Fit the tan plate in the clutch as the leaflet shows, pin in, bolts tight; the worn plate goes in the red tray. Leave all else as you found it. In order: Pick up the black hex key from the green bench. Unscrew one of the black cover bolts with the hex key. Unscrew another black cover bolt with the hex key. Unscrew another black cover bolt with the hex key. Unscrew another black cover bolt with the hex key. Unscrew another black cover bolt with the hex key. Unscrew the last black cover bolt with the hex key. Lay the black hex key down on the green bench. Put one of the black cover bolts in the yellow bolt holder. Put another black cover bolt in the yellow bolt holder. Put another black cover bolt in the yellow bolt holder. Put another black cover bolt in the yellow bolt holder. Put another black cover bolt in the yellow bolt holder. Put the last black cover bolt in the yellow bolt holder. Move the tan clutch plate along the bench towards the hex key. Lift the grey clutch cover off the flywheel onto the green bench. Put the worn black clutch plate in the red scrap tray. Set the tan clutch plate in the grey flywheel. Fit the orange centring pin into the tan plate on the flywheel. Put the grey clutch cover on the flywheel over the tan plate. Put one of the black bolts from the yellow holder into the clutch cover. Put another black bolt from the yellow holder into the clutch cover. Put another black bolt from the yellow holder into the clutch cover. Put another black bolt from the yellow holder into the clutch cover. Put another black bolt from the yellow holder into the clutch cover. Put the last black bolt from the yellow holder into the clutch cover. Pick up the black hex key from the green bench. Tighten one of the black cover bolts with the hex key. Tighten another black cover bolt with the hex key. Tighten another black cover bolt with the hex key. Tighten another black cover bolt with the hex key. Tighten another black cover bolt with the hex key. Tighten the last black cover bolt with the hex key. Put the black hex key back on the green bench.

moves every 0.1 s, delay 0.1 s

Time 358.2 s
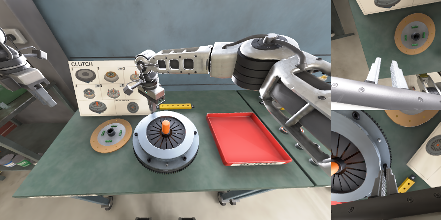C545 R486592339500600501415500552005e547524304 L395568324500600500594500465024e374534258 E500545

R496500500500442500500
R496500499500442500500
R496500499499442500500e497500499
R496500498499442500500
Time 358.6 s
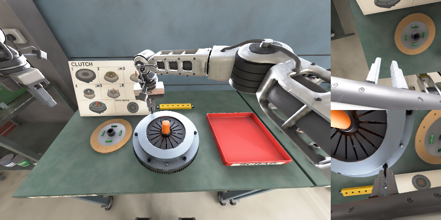C545 R484592339500600500405500468005e546526304 L395568324500600500594500465024e374534258 E500545

R497499497500445500500
R498498498500465501500
R499495499
R499493499
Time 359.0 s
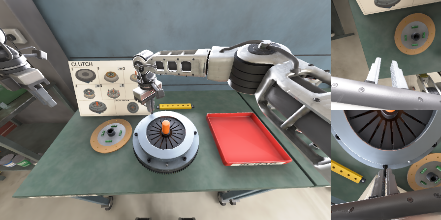C545 R484591339500600500435500424005e546526304 L395568323500600500594500465024e374534258 E500545

R500494500500509500500
R502497501500531499500
R503500502500550500500
R502501501500557500500
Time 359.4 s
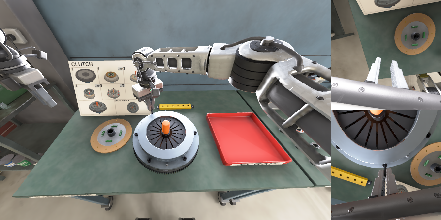C545 R484590339500600500409500458005e546525304 L395568324500600500594500465024e374534258 E500545

R503500501500559500500
R503500500500559500500
R503500499500558500500
R503500499500558500500e502493499
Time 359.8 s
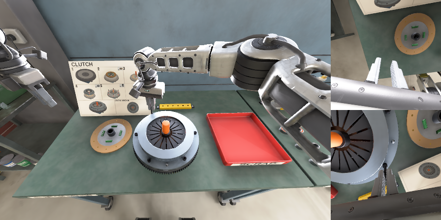C545 R485590339500600500406500533005e547524304 L395568324500600500594500465024e374534258 E500545

R503500499500559500500
R502501498500559500500
R502500497500558500500
R501500497500558500500
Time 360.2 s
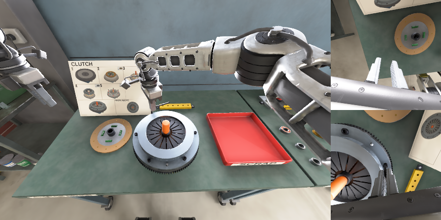C545 R486589338500600500476500597005e548520303 L395568324500600500594500465024e374534258 E500545

R500500497500559500500
R499501497500559500500e497490498
R498500497500558500500
R498500498500558500500
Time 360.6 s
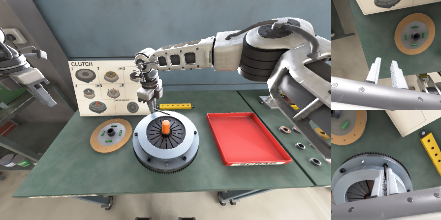C545 R486590337500600500551500586005e547518303 L395568324500600500594500465024e374535258 E500545

R498501498500558500500
R497501498500559500500
R497500499500559499500
R497499500500558500500
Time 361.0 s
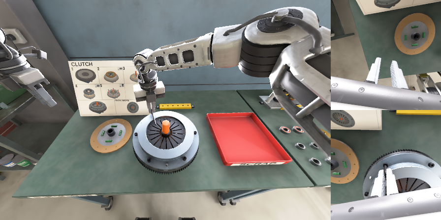C545 R485590336500600500600500504005e544515302 L395568324500600500594500465024e374534258 E500545

R498500501500558500500
R498500501500559500500
R497500502500559500500
R498501502500558500500
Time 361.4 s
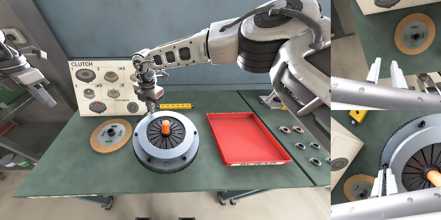C545 R484590337500600500566500425005e542512301 L395568324500600500594500465024e374534258 E500545

R499500502500551500500
R500500502500529500500
R500500501499509500500
hold
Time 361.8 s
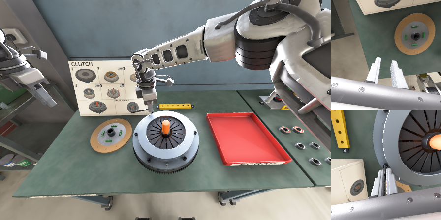C545 R483590338500600500525500403005e540511300 L395568324500600500594500465024e374534258 E500545

hold
hold
R500502500501498500500
R500504500501495500500
R500504499500494500500
